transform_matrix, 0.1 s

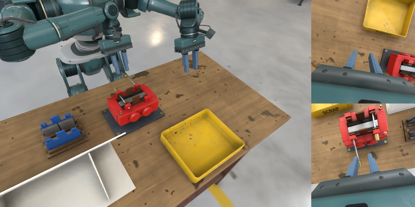R 363 11 1013, 39 1 -92, 1 -100 -1, 28. L 506 241 1034, 36 0 -93, 0 -100 -1, 34. Base. Camera 911 -232 1480, -53 41 -74, 55 83 7
right matrix: 0.919 0.008 0.394 0.363 0.005 -1.000 0.008 0.011 0.394 -0.005 -0.919 1.013; gripper: 0.028
left matrix: 0.934 0.000 0.358 0.506 -0.002 -1.000 0.005 0.241 0.358 -0.005 -0.934 1.034; gripper: 0.034
base: 0.000 0.000 0.000

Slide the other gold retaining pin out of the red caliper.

right matrix: 0.933 0.008 0.361 0.396 0.007 -1.000 0.003 -0.022 0.361 -0.001 -0.933 1.013
left matrix: 0.934 0.000 0.357 0.506 -0.002 -1.000 0.006 0.241 0.357 -0.006 -0.934 1.034
